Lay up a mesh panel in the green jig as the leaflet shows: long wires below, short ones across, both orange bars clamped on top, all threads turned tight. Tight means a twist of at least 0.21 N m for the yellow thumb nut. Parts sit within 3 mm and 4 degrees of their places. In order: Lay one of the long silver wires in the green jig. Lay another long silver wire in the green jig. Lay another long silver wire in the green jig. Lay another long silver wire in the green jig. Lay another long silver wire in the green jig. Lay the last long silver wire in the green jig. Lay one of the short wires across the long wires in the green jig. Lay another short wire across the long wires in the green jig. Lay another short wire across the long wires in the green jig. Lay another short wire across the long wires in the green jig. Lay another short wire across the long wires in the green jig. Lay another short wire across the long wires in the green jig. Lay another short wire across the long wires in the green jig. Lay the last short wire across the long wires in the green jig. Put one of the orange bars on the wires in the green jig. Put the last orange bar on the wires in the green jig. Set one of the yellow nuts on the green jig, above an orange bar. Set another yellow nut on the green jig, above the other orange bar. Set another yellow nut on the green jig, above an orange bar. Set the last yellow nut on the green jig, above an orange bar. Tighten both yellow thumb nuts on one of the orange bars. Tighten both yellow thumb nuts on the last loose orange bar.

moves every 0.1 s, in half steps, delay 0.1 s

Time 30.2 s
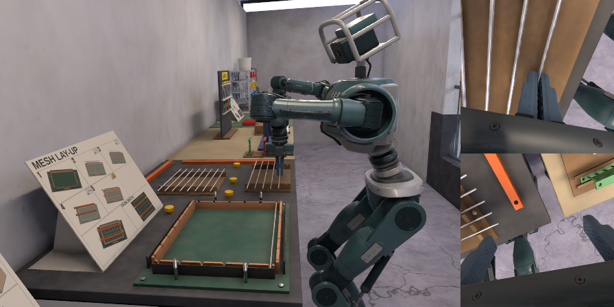C513 R556571683500600500535500594110e618532722 L547604610500600500599500485003e527527540

L490430456e504458448
L482452428
L476484408
L474500399
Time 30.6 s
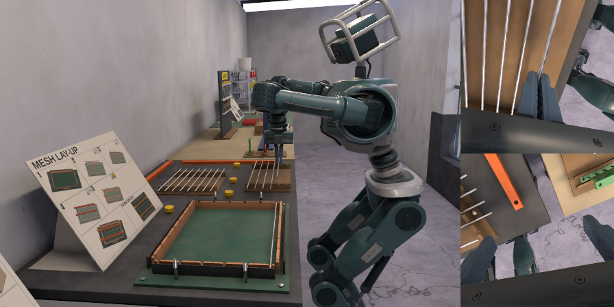C513 R556571683500600500535500594110e618532722 L544592599500600501599500485003e528521523

L473500397
L473500397e531500394
L475502398
L474500399
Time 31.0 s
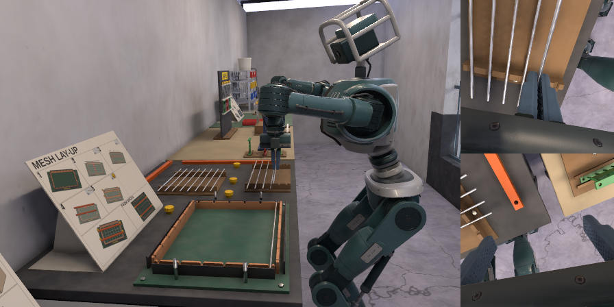C513 R556571683500600500535500594110e618532722 L538592576500600501599500485003e534522499

L475500398
L475500398
L475502398e570512414
L472502399e571512424
